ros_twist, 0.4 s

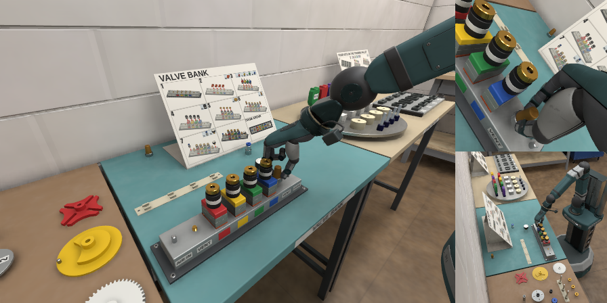R 507 -15 67, 0 0 -100, 100 -7 0, 6, tips 15 33 124, 15 62 125, 7 45 62. Base. Camera 405 422 360, 43 -77 -47, -88 -47 -2

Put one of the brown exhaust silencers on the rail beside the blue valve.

twist: {linear: {x: 0.000, y: 0.000, z: -0.008}, angular: {x: 0.00, y: 0.00, z: 0.00}}
gripper: {position: 0.008}
thumb: {thumb_x: -0.003, thumb_y: -0.039, thumb_z: 0.008}
index: {index_x: -0.004, index_y: 0.038, index_z: 0.009}
middle: {middle_x: 0.000, middle_y: 0.000, middle_z: 0.005}
cmd_vel: {linear: {x: 0.000, y: 0.000}, angular: {z: 0.000}}
